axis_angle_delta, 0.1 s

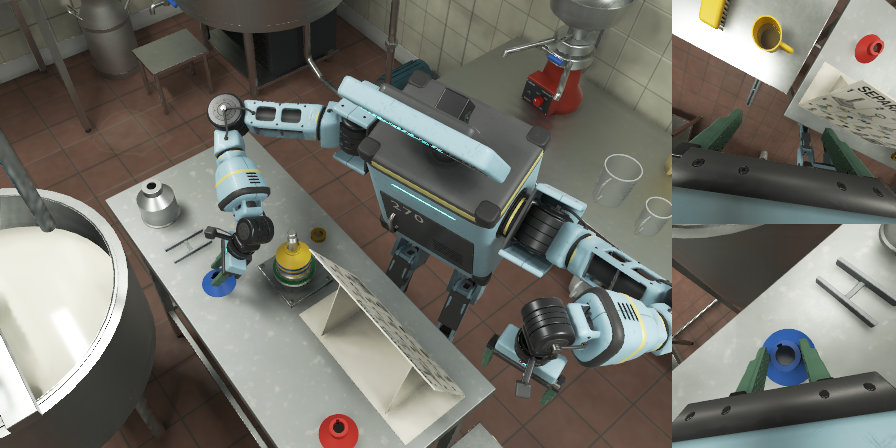R 448 -406 44, 41 -40 -82, -71 -71 0, 42. L 380 360 333, 0 0 -100, 0 -100 0, 110. Base. Camera 959 370 1411, -49 -36 -79, -61 79 1

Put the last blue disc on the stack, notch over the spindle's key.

right position: -0.1 0.0 0.5; rotation: -0.01 0.01 1.00 0.5; gripper: 3.0
left position: 0.0 0.0 0.0
